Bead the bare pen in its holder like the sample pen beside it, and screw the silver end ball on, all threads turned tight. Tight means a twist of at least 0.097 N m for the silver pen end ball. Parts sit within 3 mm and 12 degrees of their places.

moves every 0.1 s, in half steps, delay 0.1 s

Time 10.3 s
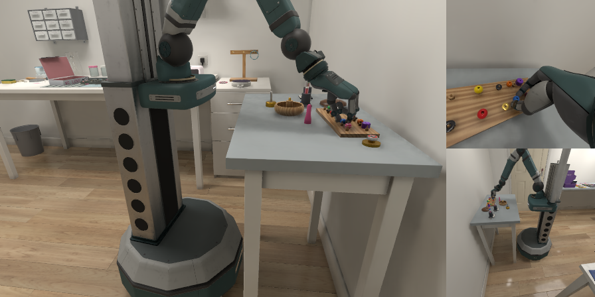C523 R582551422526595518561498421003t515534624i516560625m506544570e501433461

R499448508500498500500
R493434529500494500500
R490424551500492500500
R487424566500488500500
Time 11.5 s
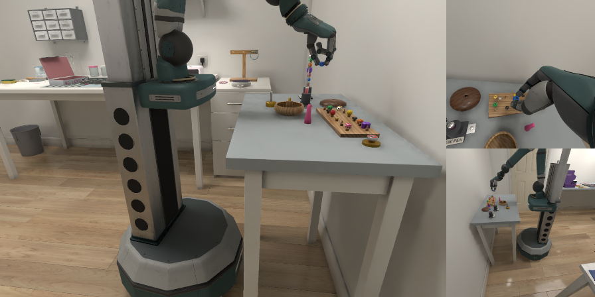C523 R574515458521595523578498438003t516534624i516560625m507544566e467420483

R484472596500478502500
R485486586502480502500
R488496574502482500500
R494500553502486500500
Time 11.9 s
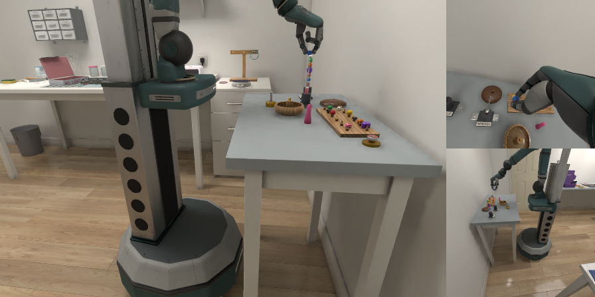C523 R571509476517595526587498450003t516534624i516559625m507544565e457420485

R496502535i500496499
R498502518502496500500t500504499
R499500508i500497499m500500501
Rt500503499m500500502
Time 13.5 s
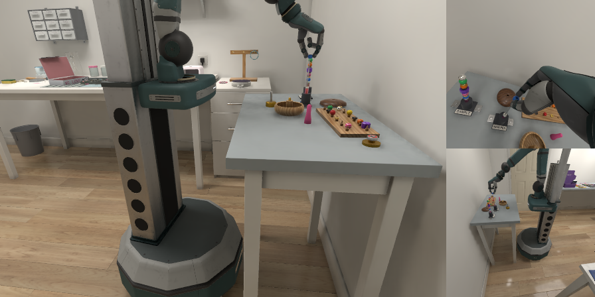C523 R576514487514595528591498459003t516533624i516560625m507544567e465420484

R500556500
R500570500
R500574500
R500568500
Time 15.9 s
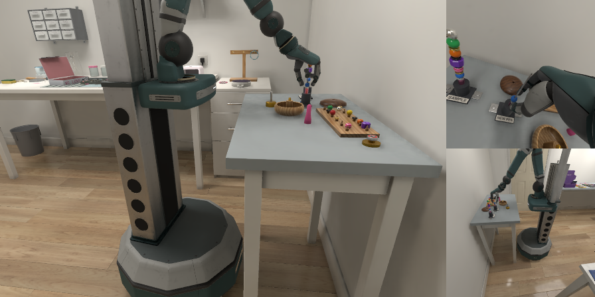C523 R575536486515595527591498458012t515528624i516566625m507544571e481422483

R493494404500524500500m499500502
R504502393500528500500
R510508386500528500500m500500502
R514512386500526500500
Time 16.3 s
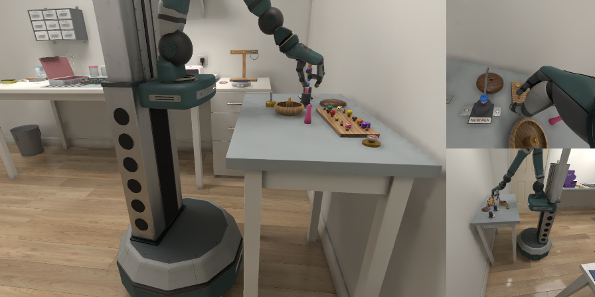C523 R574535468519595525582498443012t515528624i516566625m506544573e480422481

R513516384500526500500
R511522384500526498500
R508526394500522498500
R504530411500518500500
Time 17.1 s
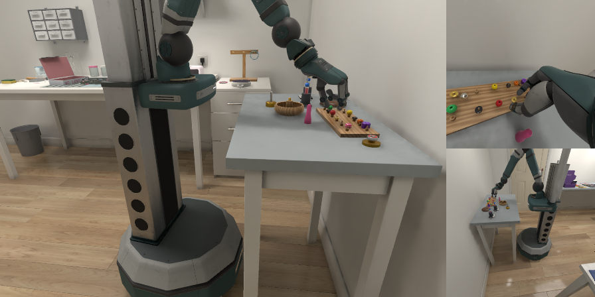C523 R578544431526594519563498422012t515528624i516566625m506544574e494428467

hold
hold
hold
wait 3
R508506499
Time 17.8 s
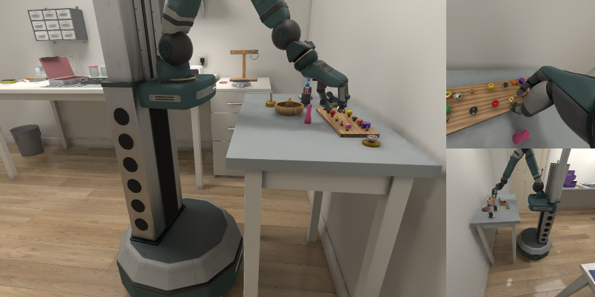C523 R578545429526595519562498422012t515528624i516566625m506544574e494429467

R516514496
R516522496
R512528497500498500500
R508522499
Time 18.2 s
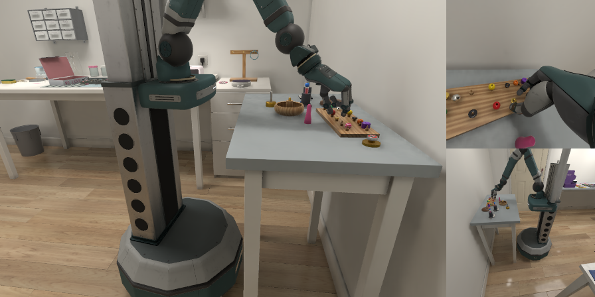C523 R580548429526594519562499422012t515528624i516566625m506544574e497430465

R504516500
R500508500
hold
hold
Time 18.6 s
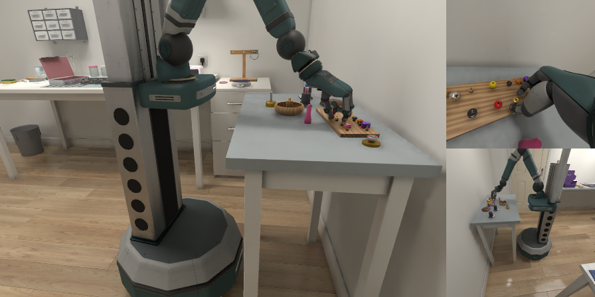C523 R581551429526595519563498422012t515528624i516566625m506544574e500432464

hold
Rt500505500i500495500
hold
Rt500505500i500495500
Rt500505500i500494500
Rt500499500i500495500
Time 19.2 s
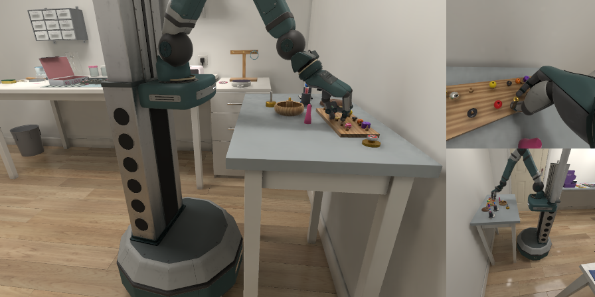C523 R581551429526595519563498422005t515532625i516561626m506544575e500432464

Rt500499500
Rt500505498i501496498m500500499
Rt501510497i501495497m500500497
Ri501495498
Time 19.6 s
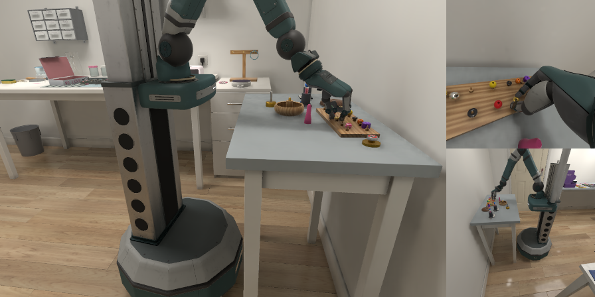C523 R581551429526595519563498422004t515531625i516558626m506544574e500432464

Rt501508498m500500497
R500496500m500500497
R500486500i501494498m500500497
R498470502m500500497
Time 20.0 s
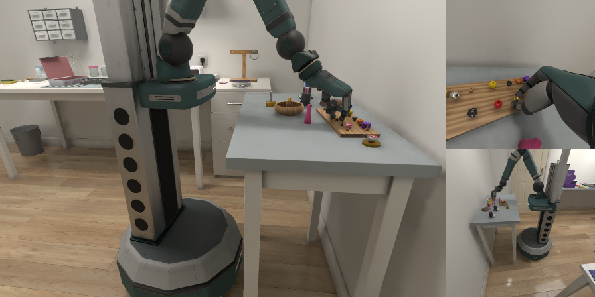C523 R581551429526595519563498422002t515534624i516558625m506544571e500432464

R497452506
R496436523500496500500i501493498m500500497
R493426547500490500500
R489426568500488500500
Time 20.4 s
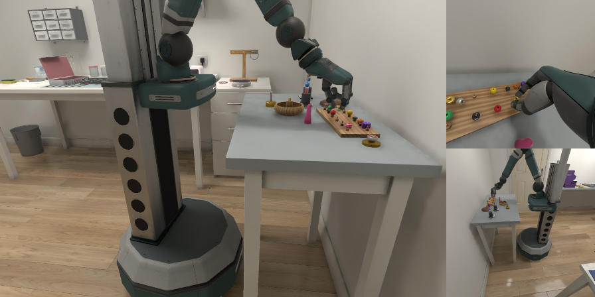C523 R581542431526594520564498423002t515534624i516558625m506544568e493428468

R489430580500486500500m500500498
R489436586500482500500
R488442590500482502500
R488444592502480502500
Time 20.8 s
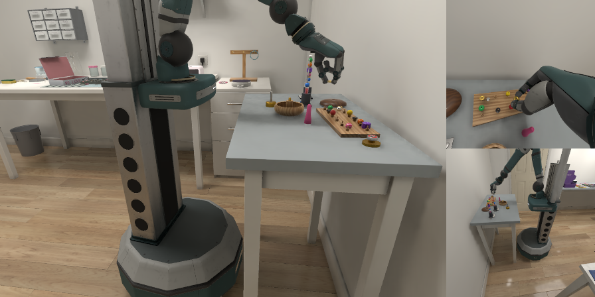C523 R578527446524595522571498430002t515534624i516558625m506544565e479422477

R488446594502480500500
R489452598500478500500
R487462602500476500500
R487476598502478502500
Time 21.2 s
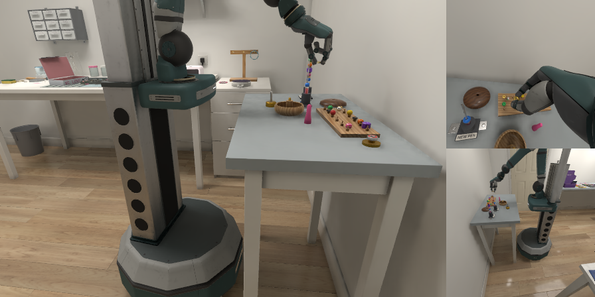C523 R575515465521595525581498441002t515534624i516558625m506544565e466420483

R490486588502480502500
R494494569502484500500
R495500547502488500500
R497502528
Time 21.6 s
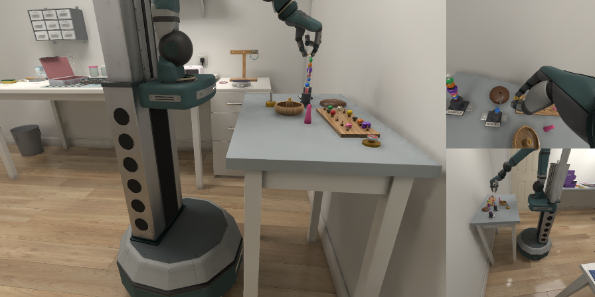C523 R572512482517595528588498453002t515534624i516558625m506544565e460420484

hold
hold
hold
hold
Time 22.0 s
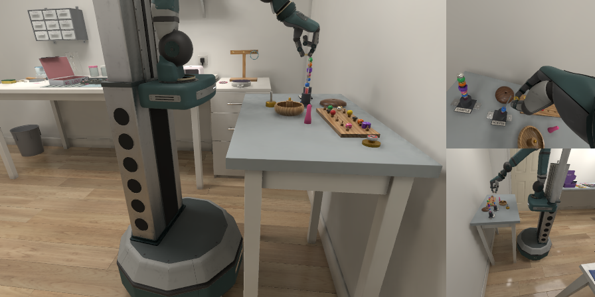C523 R572512485516594529590498456002t515534624i516558625m506544565e459420484

hold
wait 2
R511504505500498500500
R521508510500496500500
R523514510
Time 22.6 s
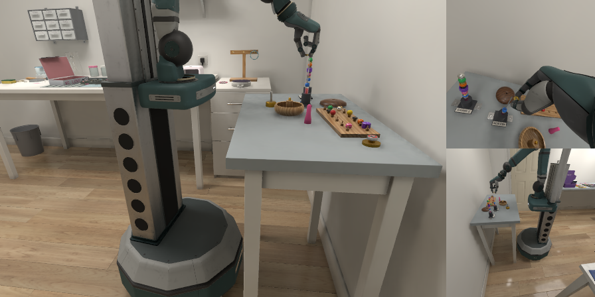C523 R573512486516595529590498456002t515534624i516558625m506544565e461420484

R515518506
R506520503
R500526500
R500542500
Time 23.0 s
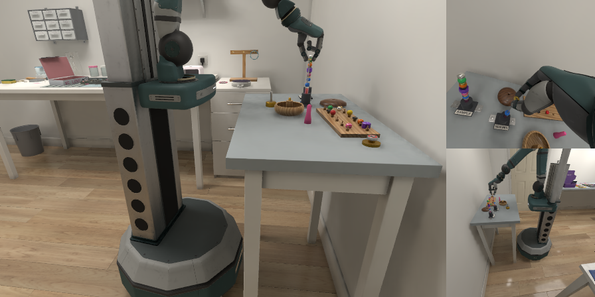C523 R576516487515594529590499457002t515534624i516558625m506544565e466420484

R500560500
R500570500
R500568500
R500550500
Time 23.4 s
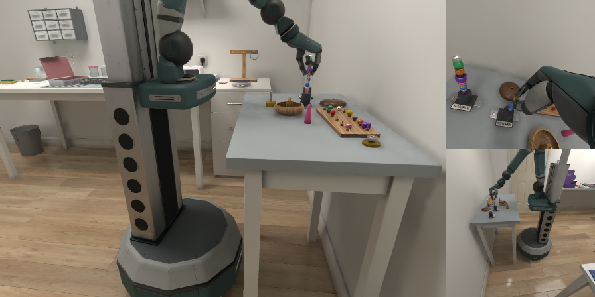C523 R576529487515594529590499457002t515534624i516558625m506544565e474421484

R500532500
R498514498
hold
hold
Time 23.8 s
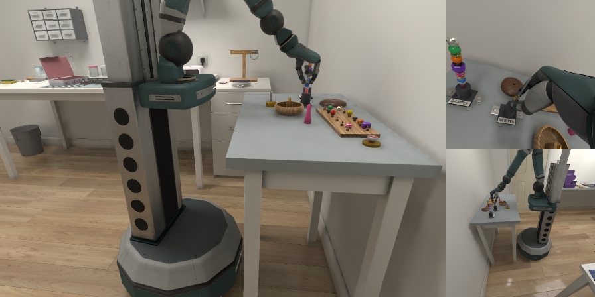C523 R576535487515594529590498457002t515534624i516558625m506544565e480422484

R500500500
Rt501505499i500495498
Rt500502500i500498500
Rt500499500i500501500
Rt500497500i500503500
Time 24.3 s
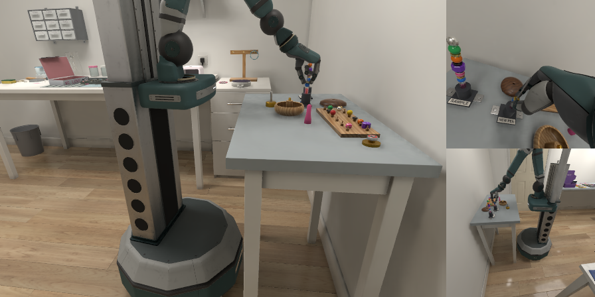C523 R576535487515594529590498457003t515533624i516558625m506544565e480422484

Rt500495500i500505500
Rt500493500i499508500m500499503
Rt500496500i499506500m500498504
Rt500499500m500497505
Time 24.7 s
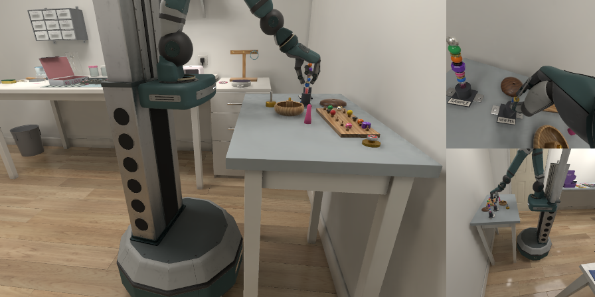C523 R576535487515594529590498457010t515528624i516564626m506544565e480422484

R500500498m500500506
R495496489500502500500
R489494473500506500500i500499500m500502503
R484490447498512500500i500499500m500501502
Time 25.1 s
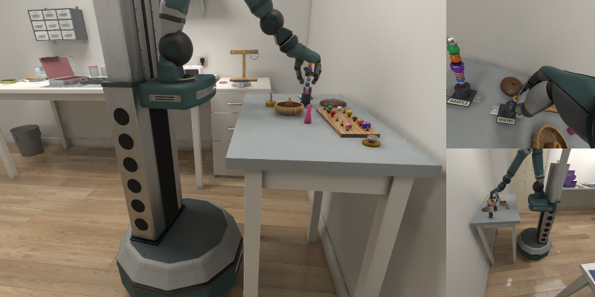C523 R576535486516594529590498457012t515527624i515567626m506542572e480422483

R485490423496516500500
R496496408494518503500
R505504399494516505500
R510508394492516505500
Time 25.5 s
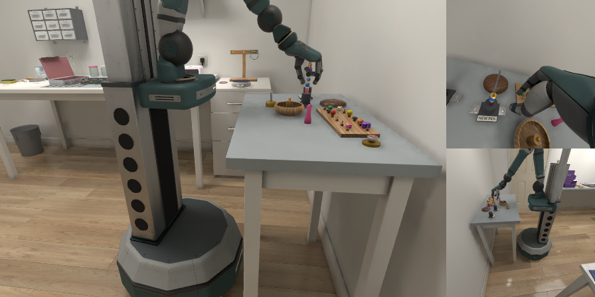C523 R573533472518595525585498448012t515527624i515567626m506543574e477422482

R510510392492514505500
R510510392490512505500
R512512392492512505500
R512514390492512505500
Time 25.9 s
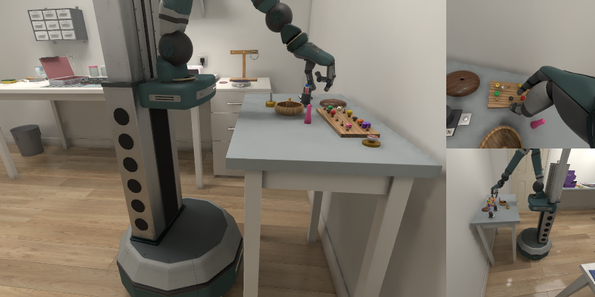C523 R576535451516597519579498439012t515527624i515567626m506543574e483423477

R510516390493510507500
R508518394493508507500
R509522400492508505500
R506526413494506503500
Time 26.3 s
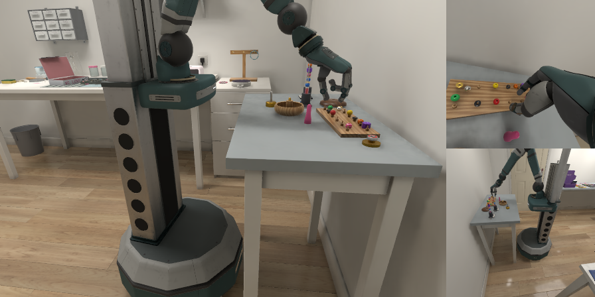C523 R578539429513598513575499434012t515527624i515567626m506543574e491427469

R502528431494504503500
R501522454
R501516470498502500500
hold
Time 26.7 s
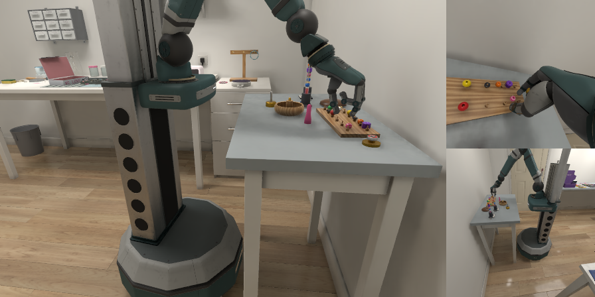C523 R579544414511599509572499431012t515527624i515567626m506543574e497431461

R497502494
hold
hold
hold
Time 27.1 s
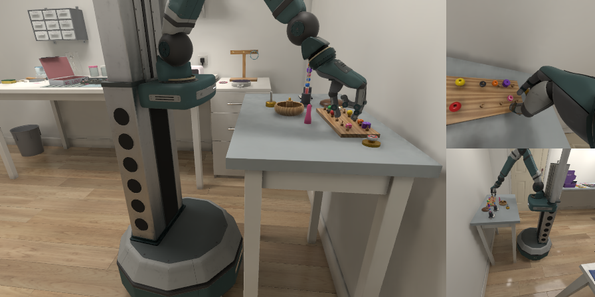C523 R579545413511599509572498431012t515527624i515567626m506543574e498432460

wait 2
R508506499
R514514498500498500500
R516522498
R512526499
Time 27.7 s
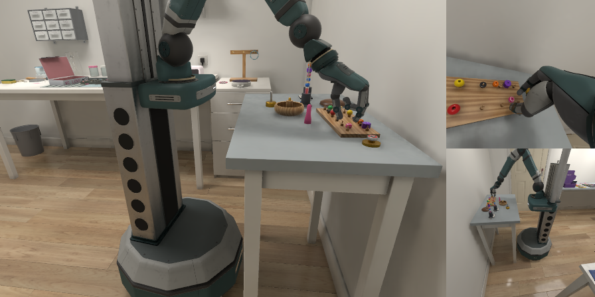C523 R581547412511599509572498431012t515527624i515567626m506543574e499433459

R508524499
R504516500
R500508500
hold
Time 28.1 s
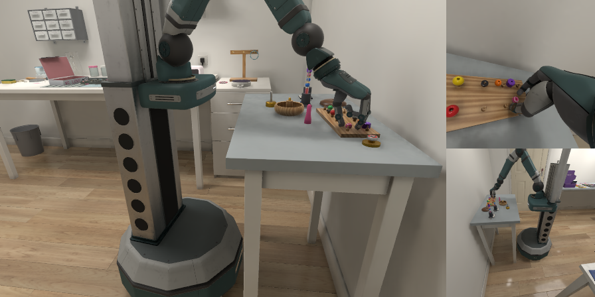C523 R583551412511599509573498431012t515527624i515567626m506543574e503436457

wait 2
Rt500505500i500494500
hold
Rt500505500i501494500
Rt500505500i501494500
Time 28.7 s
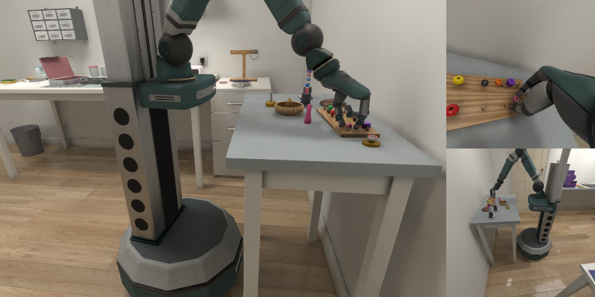C523 R582551412511599509573498431007t515531624i515563626m506543574e503436457

Rt500505500i501494500
Rt500502499i500497499
Rt501505498i501494498m500500498
Rt501507497i501493497m500500497
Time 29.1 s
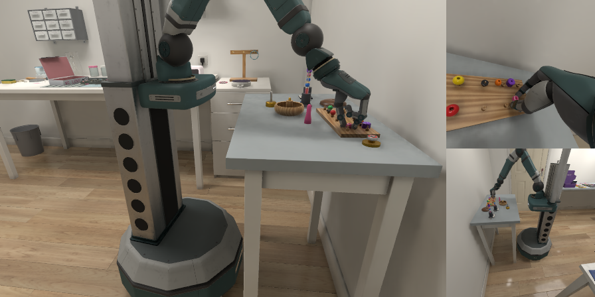C523 R582551412511599509573498431004t515533625i516559626m506543574e503436457

Rt500508498i501492498m500500497
Ri501493498m500500497
R500494500m500500497
R500486500m500500497
